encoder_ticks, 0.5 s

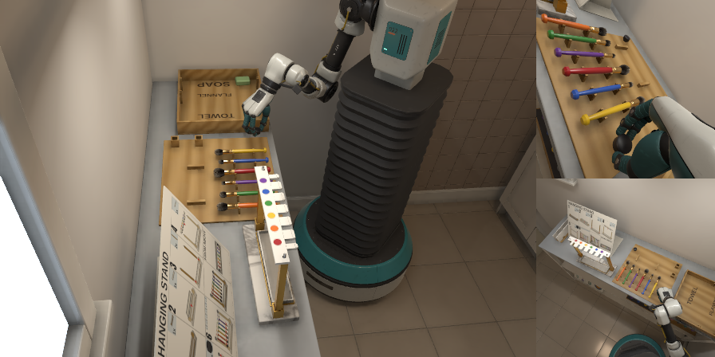R joints 3 12 128 4 -93 15, 418 -281 73, 0 0 -100, 99 -17 0, 21, tips 15 29 124, 24 64 125, 6 65 125, -10 41 58, -21 40 53. Torso joints 345. Base. Camera 1431 471 1016, -61 -41 -68, -60 79 6
2087,2181,3510,2090,989,2215,21,15,29,124,24,64,125,6,65,125,-10,41,58,-21,40,53,345,0,0,2048

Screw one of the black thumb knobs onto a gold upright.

2335,2159,3409,2207,850,2058,6,16,40,121,23,58,124,6,61,123,-11,42,56,-21,41,51,345,0,0,2048
